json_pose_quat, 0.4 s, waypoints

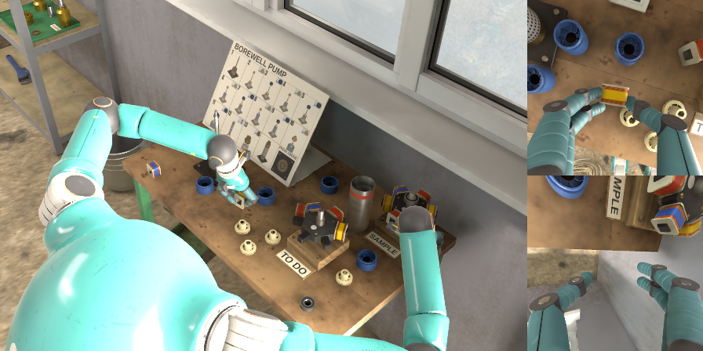R 633 -289 847, 45 -2 -89, 89 6 45, 62, tips 0 -40 145, 12 39 147, -12 39 147. L 518 197 822, 30 4 -95, 11 -99 -1, 27, tips 0 22 144, 12 -24 146, -12 -21 146. Base. Camera -321 -591 1960, 56 48 -67, 65 -76 0
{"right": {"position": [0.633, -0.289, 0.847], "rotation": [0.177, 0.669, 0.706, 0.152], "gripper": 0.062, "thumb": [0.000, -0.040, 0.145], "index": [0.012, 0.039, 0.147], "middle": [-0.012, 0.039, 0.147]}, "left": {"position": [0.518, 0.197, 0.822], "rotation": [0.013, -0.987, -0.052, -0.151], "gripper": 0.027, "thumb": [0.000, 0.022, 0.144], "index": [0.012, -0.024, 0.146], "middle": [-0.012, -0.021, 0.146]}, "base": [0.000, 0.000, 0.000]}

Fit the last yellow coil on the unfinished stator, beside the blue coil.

{"right": {"thumb": [0.000, -0.039, 0.145], "index": [0.012, 0.040, 0.147]}, "left": {"position": [0.524, 0.147, 0.837], "rotation": [-0.050, -0.975, 0.162, -0.146], "gripper": 0.013, "thumb": [0.000, 0.000, 0.135], "index": [0.012, -0.002, 0.138], "middle": [-0.012, -0.003, 0.139]}}
